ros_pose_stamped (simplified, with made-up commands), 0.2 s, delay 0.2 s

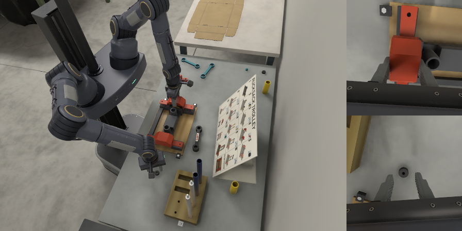R 498 -242 49, 0 0 -100, -71 -71 0, 42. L 379 137 88, 1 0 -100, 26 -97 0, 50. Base. Camera 905 -533 1095, -39 46 -80, 84 54 -10
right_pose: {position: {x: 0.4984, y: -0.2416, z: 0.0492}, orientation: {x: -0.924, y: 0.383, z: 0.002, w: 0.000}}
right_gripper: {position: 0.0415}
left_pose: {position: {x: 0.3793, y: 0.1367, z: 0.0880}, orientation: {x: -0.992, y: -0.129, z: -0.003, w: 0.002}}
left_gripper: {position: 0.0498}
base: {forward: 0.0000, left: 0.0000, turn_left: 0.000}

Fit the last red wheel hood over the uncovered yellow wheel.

right_pose: {position: {x: 0.4984, y: -0.2420, z: 0.0492}, orientation: {x: -0.924, y: 0.383, z: 0.002, w: 0.000}}
left_pose: {position: {x: 0.3803, y: 0.1391, z: 0.0788}, orientation: {x: -0.991, y: -0.133, z: 0.000, w: -0.001}}
left_gripper: {position: 0.0399}
base: {forward: 0.0001, left: -0.0001, turn_left: 0.000}
